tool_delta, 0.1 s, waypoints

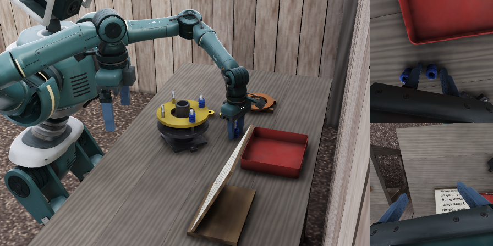R -169 549 980, -1 100 0, 18 0 98, 110. L 149 882 1412, 0 100 0, -66 0 -75, 40. Base. Camera 898, -1 51 86, 100 3 0

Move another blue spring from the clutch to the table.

R499500500498499500500 L500500460500500500500 B500500500
